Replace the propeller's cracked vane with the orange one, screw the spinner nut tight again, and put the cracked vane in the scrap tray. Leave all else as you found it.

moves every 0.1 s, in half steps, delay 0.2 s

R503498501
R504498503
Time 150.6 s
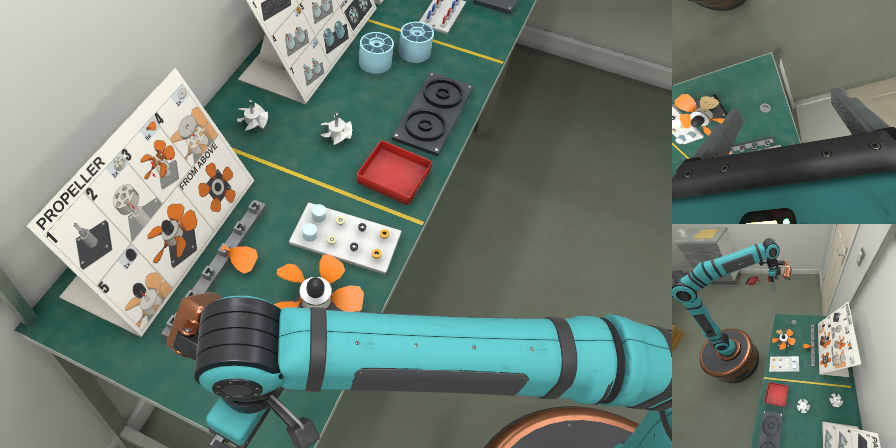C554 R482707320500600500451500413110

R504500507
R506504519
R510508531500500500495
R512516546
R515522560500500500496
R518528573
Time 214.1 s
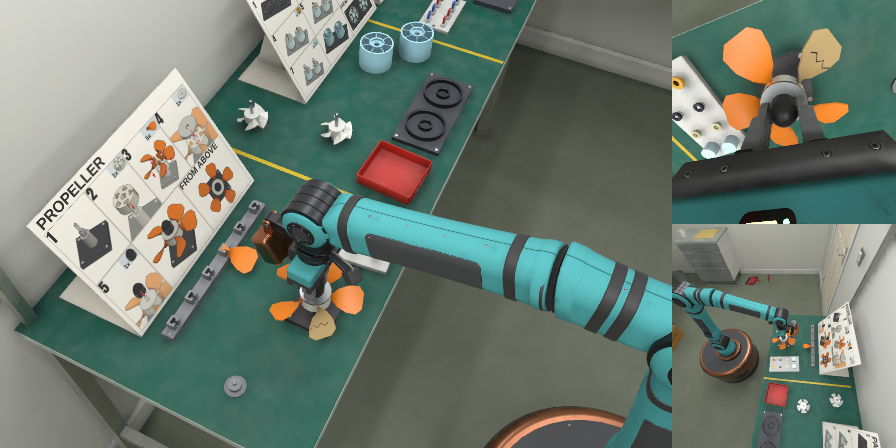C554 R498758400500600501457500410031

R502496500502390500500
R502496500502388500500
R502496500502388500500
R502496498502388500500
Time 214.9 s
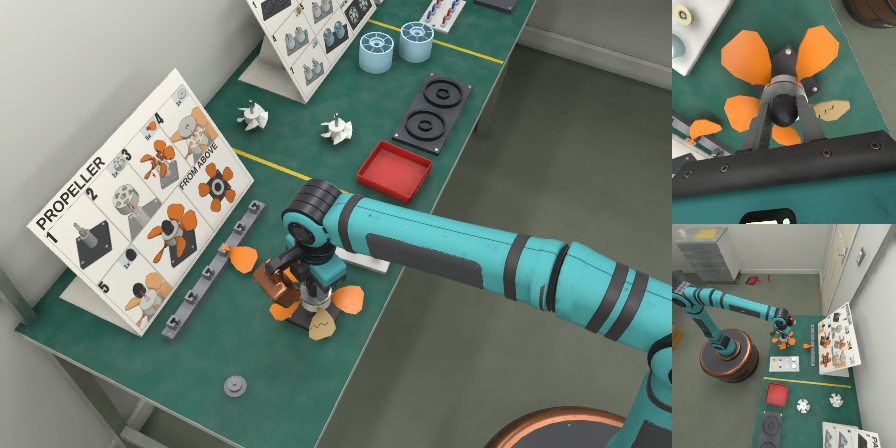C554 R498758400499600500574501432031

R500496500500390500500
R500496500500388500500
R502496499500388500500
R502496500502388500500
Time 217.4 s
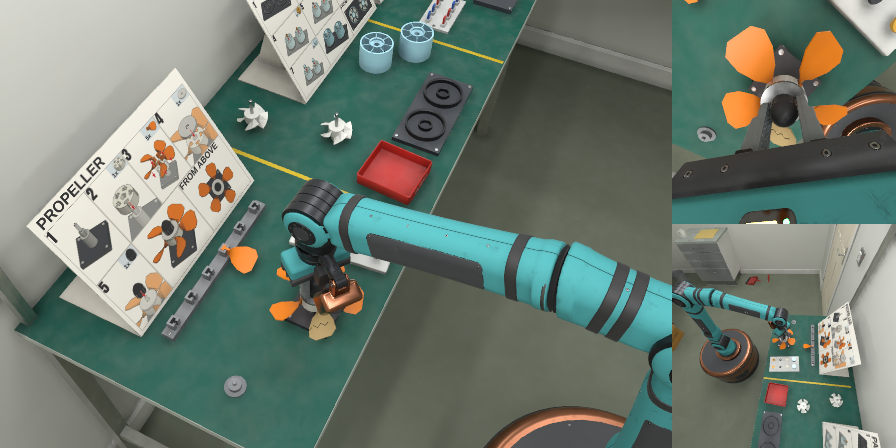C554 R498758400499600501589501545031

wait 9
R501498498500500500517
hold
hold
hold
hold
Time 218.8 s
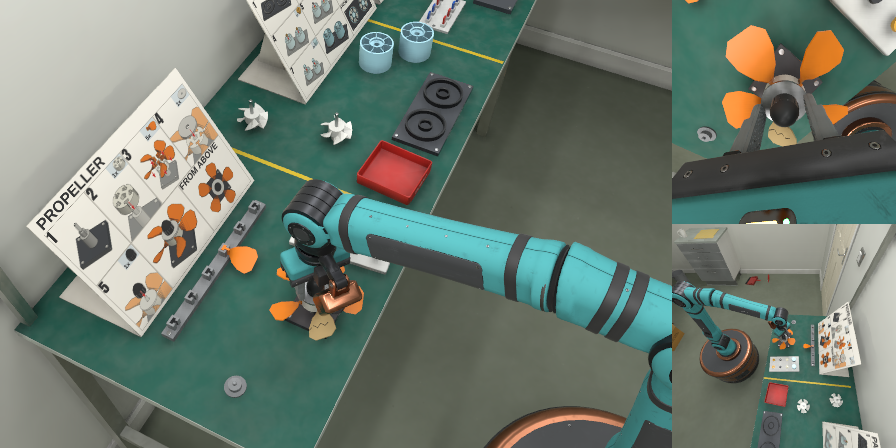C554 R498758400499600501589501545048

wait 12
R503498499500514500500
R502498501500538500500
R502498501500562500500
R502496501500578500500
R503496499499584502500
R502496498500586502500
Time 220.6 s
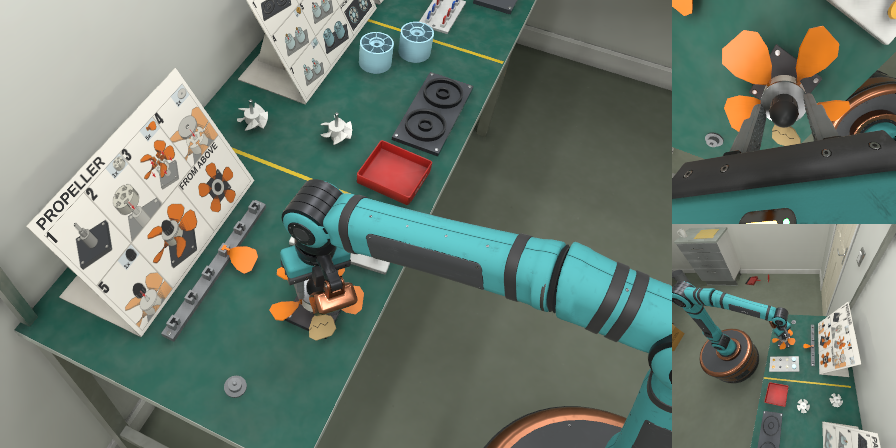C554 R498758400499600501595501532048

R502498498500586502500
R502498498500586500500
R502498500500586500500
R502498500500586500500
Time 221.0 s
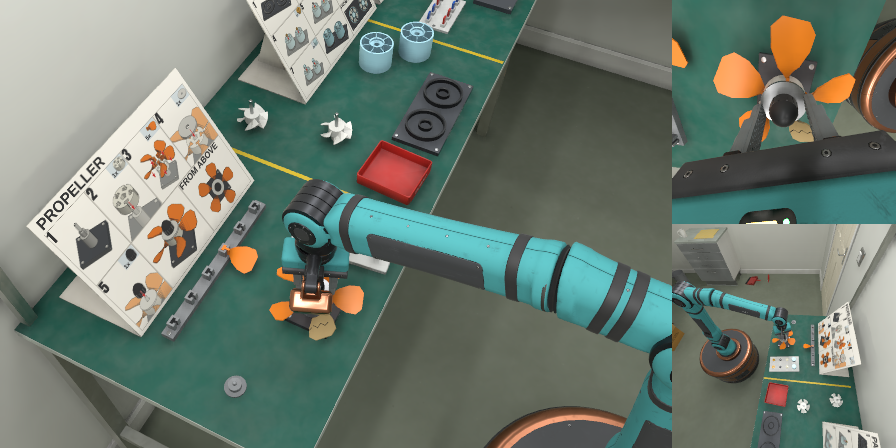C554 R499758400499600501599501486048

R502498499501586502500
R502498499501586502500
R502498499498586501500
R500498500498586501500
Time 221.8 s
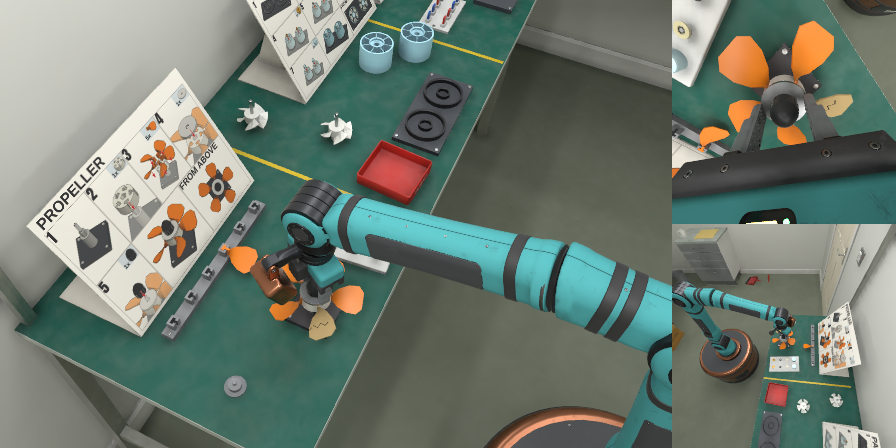C554 R498758400500600501548501412048

R502498499500586500500
R502498498500586500500
R502498498500586500500
R502498498500586502500
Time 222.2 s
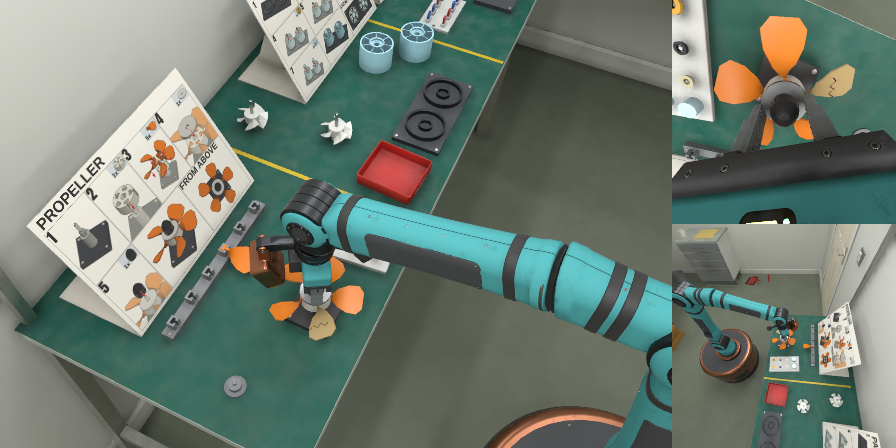C554 R498758400500600501498501400048

R502496500500586502500
R502498499501586502500
R502498499500586500500
R502498499500586500500
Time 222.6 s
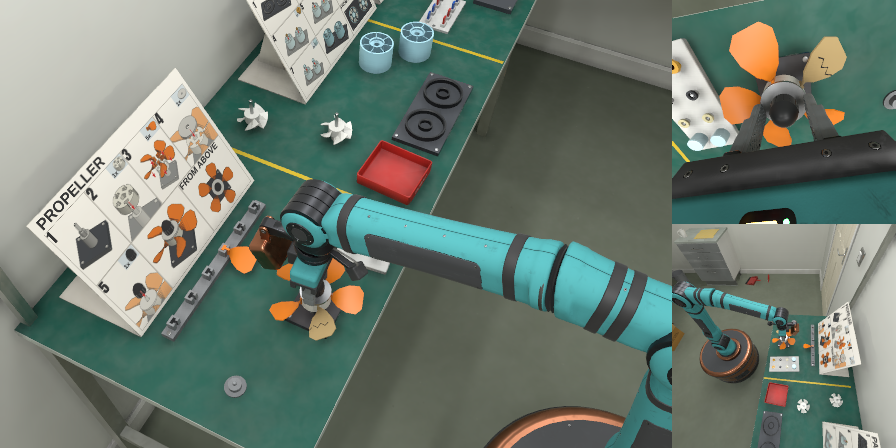C554 R498758400500600501459501409048

R502498499500586500500
R501496499500572500500
R501498498500548500500
hold
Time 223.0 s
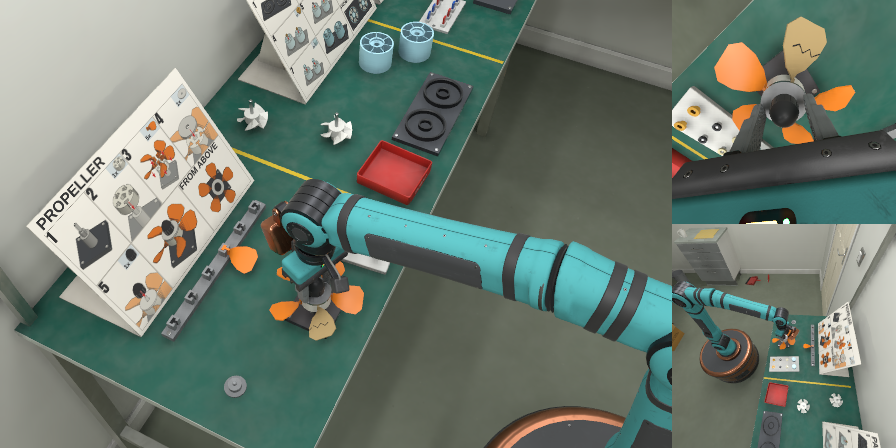C554 R498758400500600501419500442048

R501498498
hold
hold
hold
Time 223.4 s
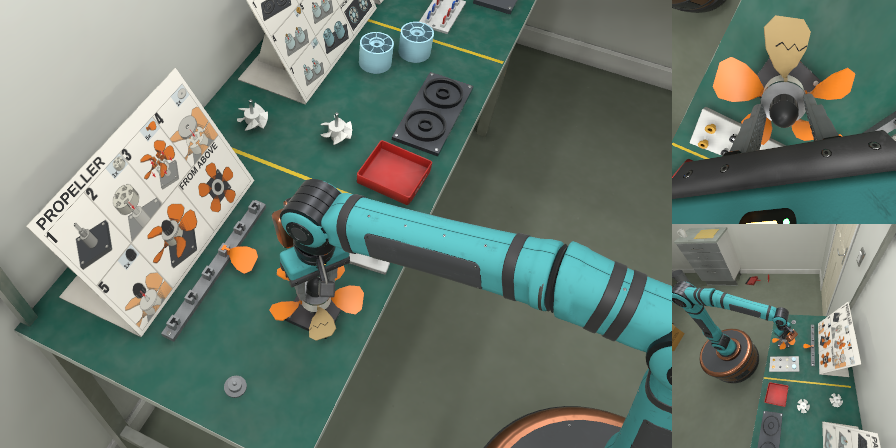C554 R498758400500600500411501455048

hold
R501498498500500500495
hold
R503498499500500500495
hold
R502498501500500500495
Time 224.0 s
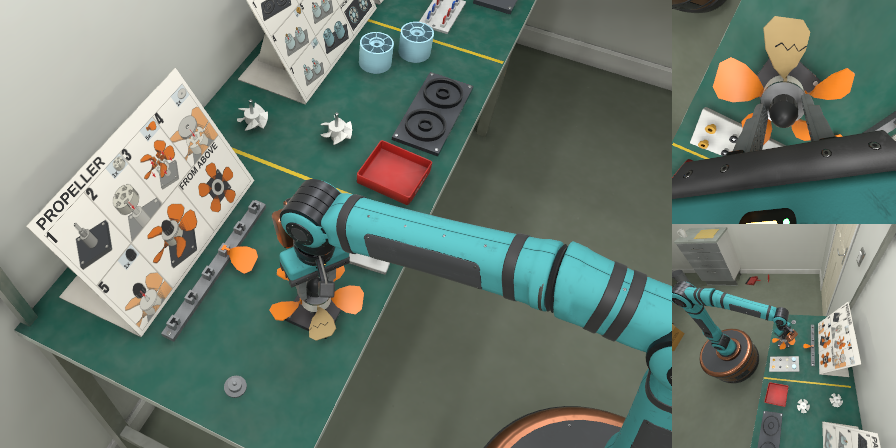C554 R498758400500600500411501455038

hold
R500498500500500500495
hold
hold
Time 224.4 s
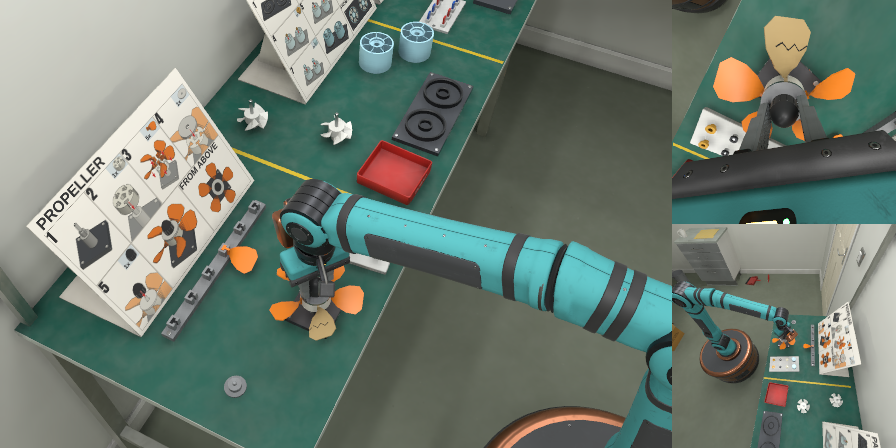C554 R498758400501600500411501455033

hold
R501496498500500500495
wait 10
R503496499
hold
hold
hold
hold
R501496498500482500500
R501496498500450500500
R501496498500418500500
R501496498500400500500
R503496500500392500500
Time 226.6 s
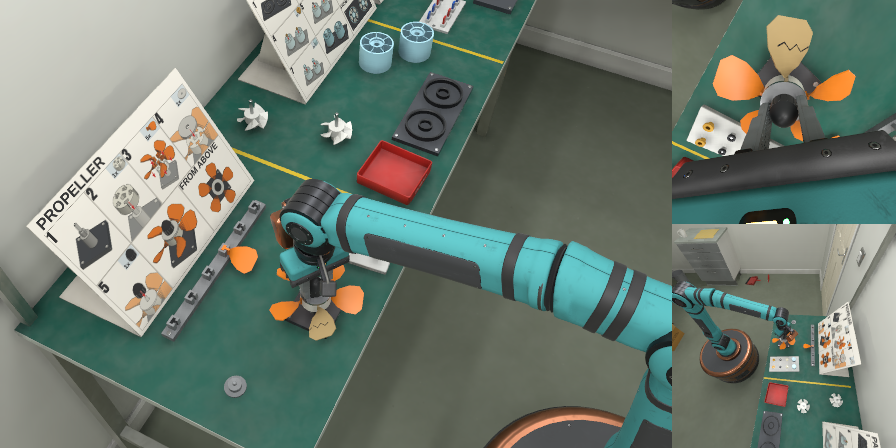C554 R498758400501600500414501448031

R503496500500390500500
R503496500500388500500
R502496499502388499500
R502496499502390499500
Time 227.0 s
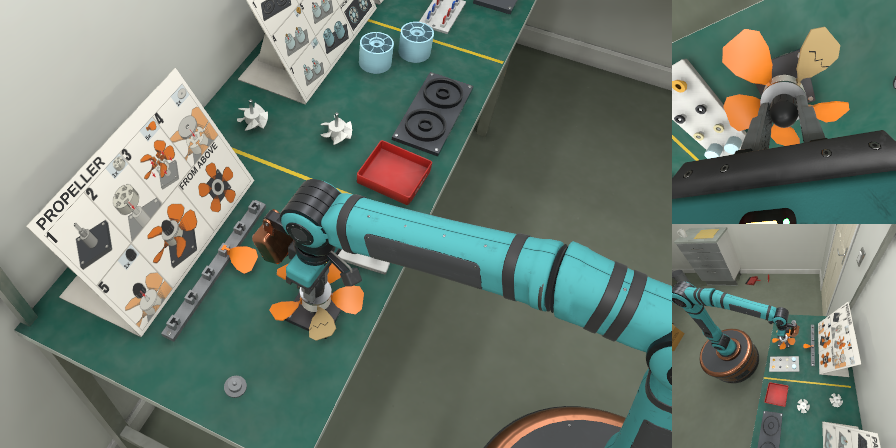C554 R498758400500600501454501411031

R502496500502390500500
R502496500502390500500
R502496500502388500500
R502496501502388501500
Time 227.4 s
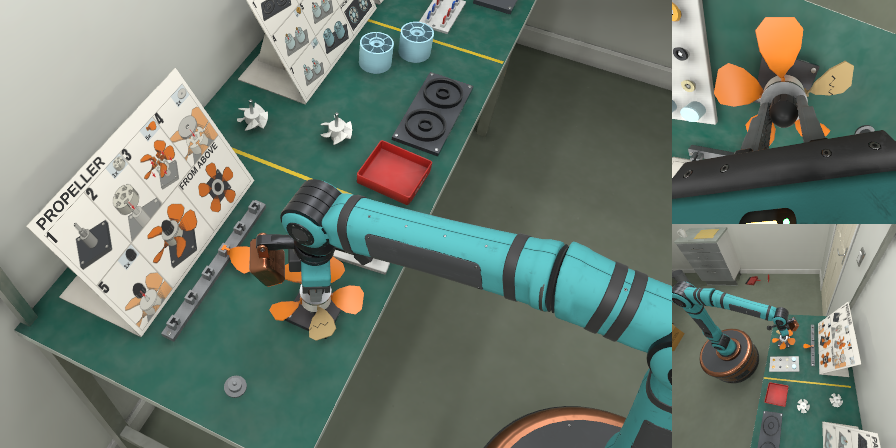C554 R498758400500600501512501401031

R502496501502388501500
R500496500503390499500
R500496500503390500500
R500496500503390500500
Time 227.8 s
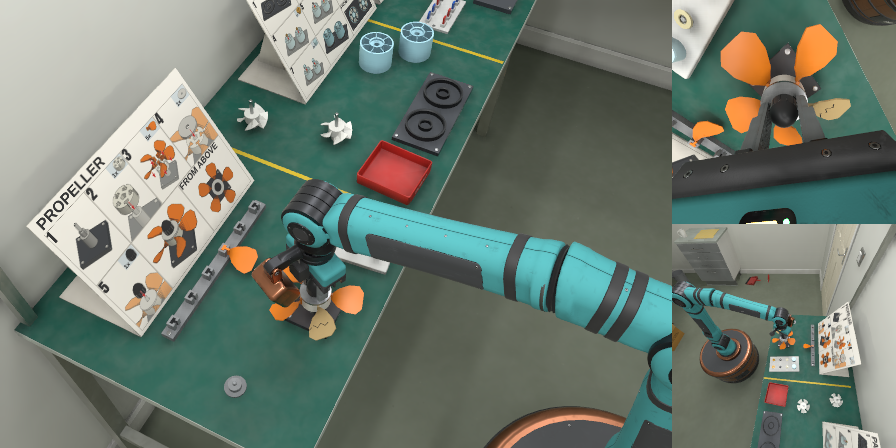C554 R498758400499600501572501430031

R500496500502388499500
R502496499500388500500
R502496499502388499500
R502496500502388500500
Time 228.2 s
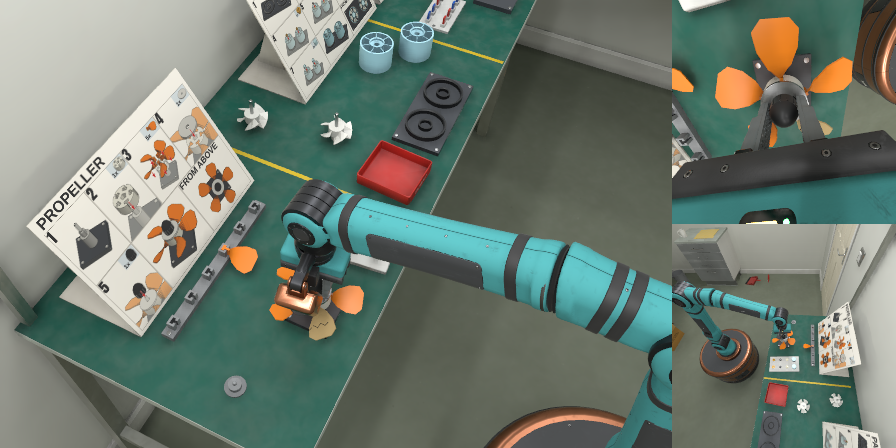C554 R498758400499600501598501482031

R502496498502406500500
R502496498500438500500
hold
hold
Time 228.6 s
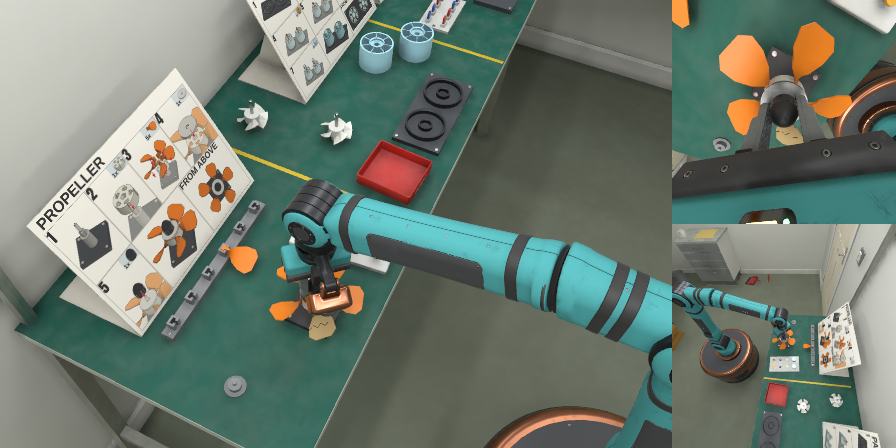C554 R498758400499600501592501538031

hold
hold
hold
hold
hold
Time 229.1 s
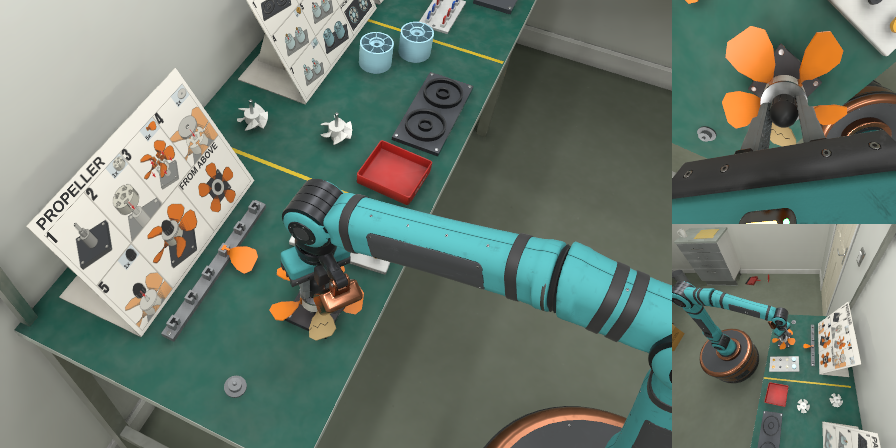C554 R498758400499600500589501545031

hold
R502496501
R502494501
hold
R501498498
hold
hold
hold
R502498501
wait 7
R501498498
hold
hold
hold
hold
R501498498500500500517
hold
hold
hold
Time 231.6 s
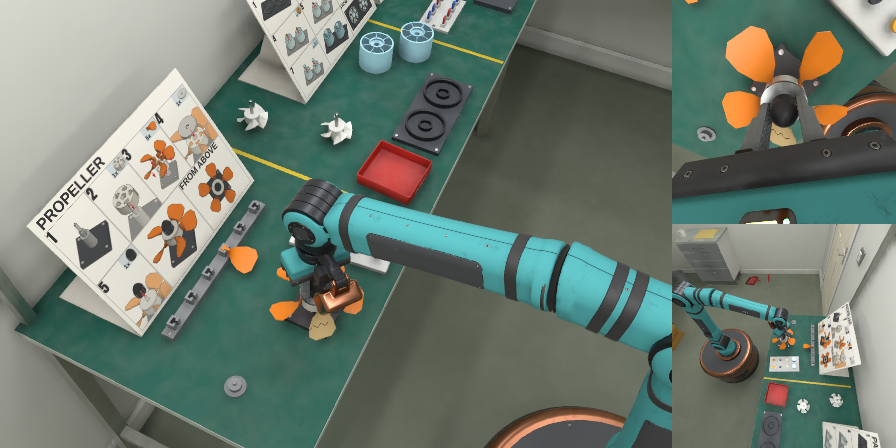C554 R498758400499600500589501545039

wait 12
R503496499
hold
R502496501
hold
hold
hold
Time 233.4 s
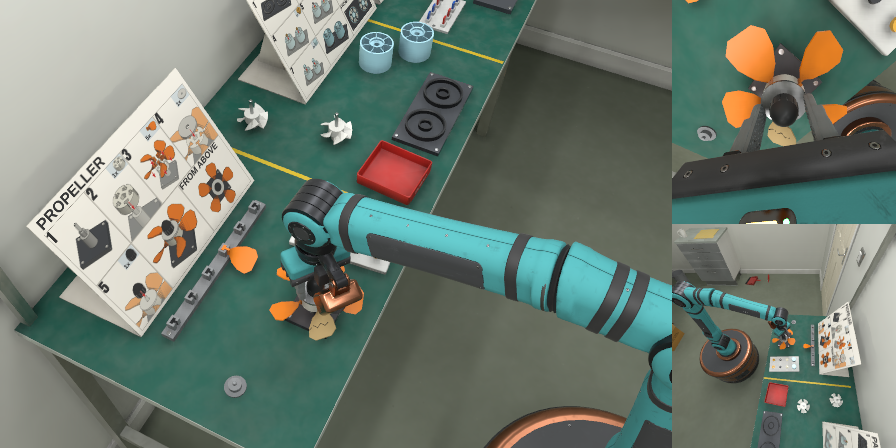C554 R498758400499600500589501545048

hold
R503498499500514500500
R503498499500538500500
R503498499500562500500
R501498498500578500500
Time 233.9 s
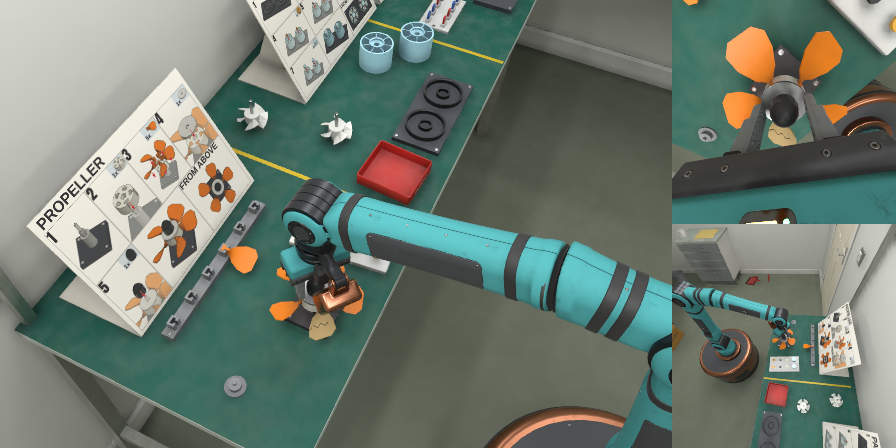C554 R498758400499600500590501543048

R501498498499584502500
R500498498500586502500
R502498498500586502500
R502496500500586500500
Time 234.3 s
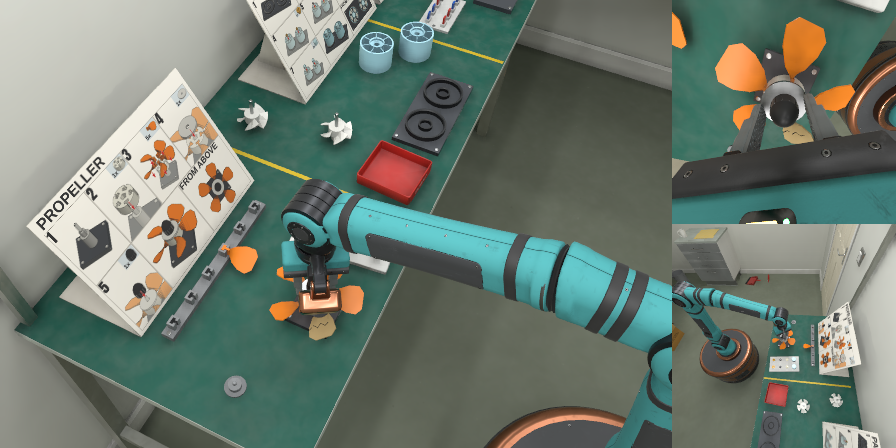C554 R498758400499600501600501504048

R502498500500586500500
R500498500500586500500
R502498499501586502500
R502498499501586502500
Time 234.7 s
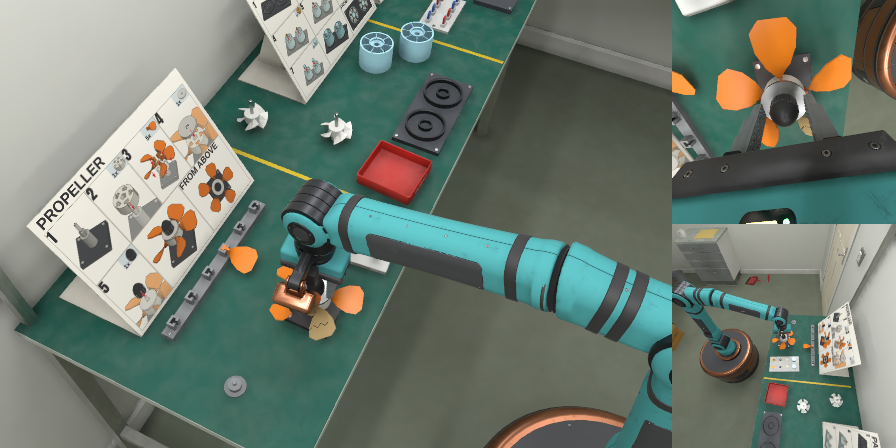C554 R498758400499600501589501454048

R502496499499586503500
R502496499498586501500
R503498500499586501500
R503498500500586500500
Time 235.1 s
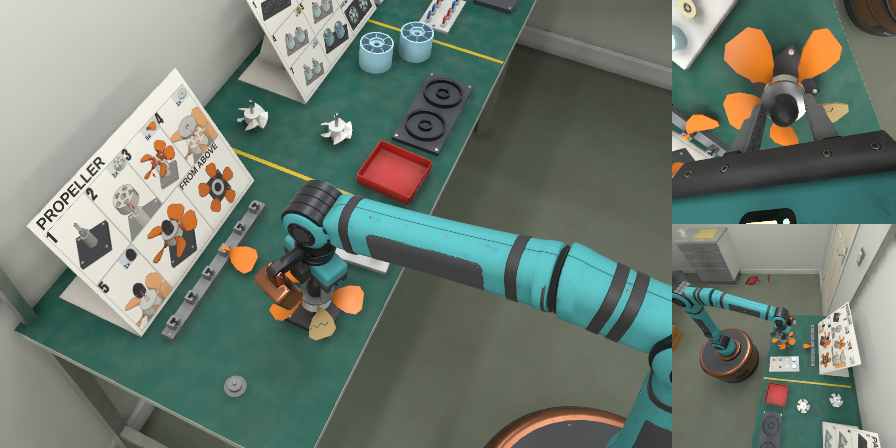C554 R498758400499600501558502419048

R503498499500586500500
R501498498500586500500
R501498498500586500500
R502498500500586500500
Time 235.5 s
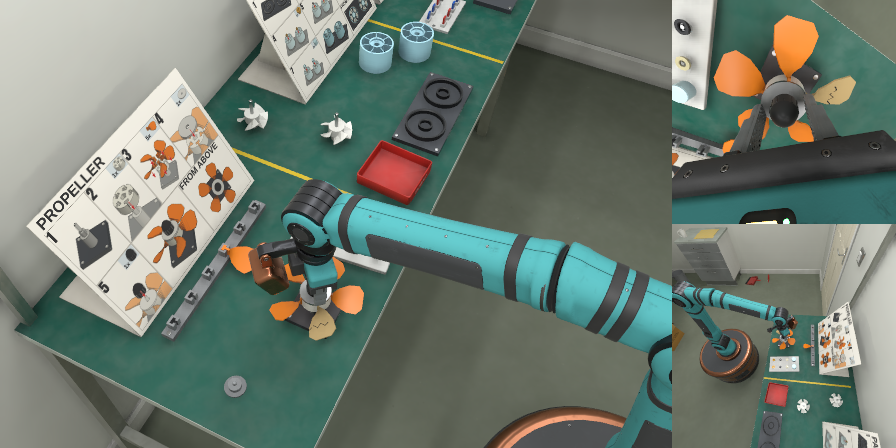C554 R498758400500600501521501402048

R502498500500586500500
R502496500500586502500
R502496500500586502500
R501496497501586502500
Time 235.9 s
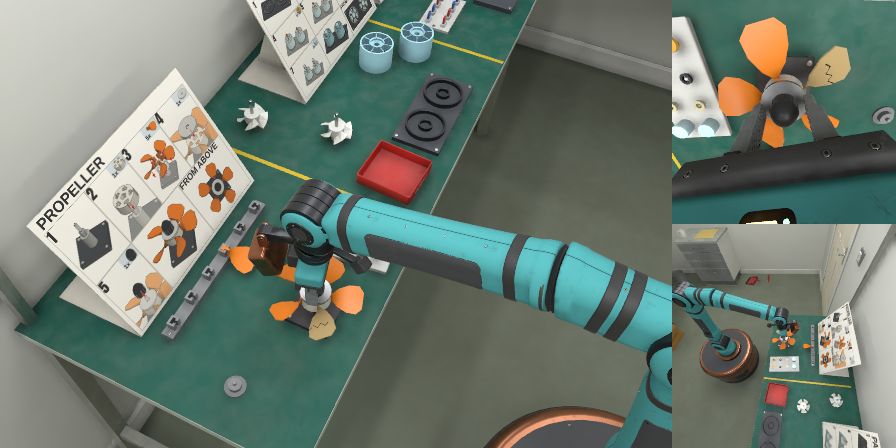C554 R498758400500600501470501405048

R504498498500586500500
R502498499500586500500
R502498499500586500500
R501498499500572500500
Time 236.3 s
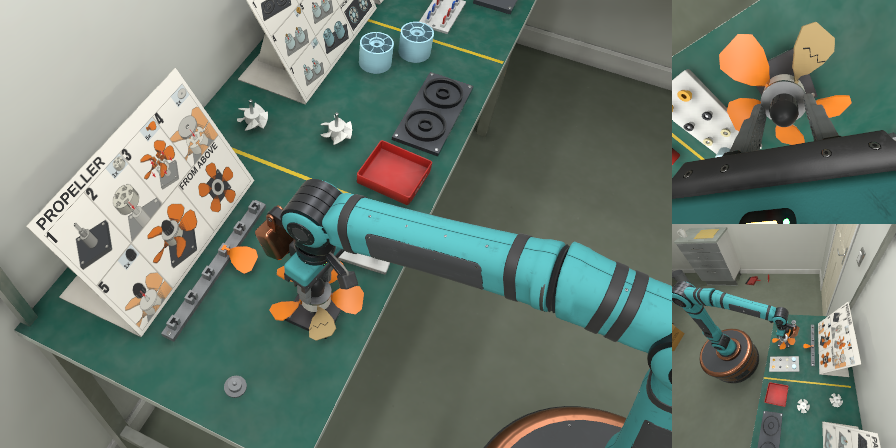C554 R498758400500600501434501425048

R501498498500548500500
hold
hold
hold
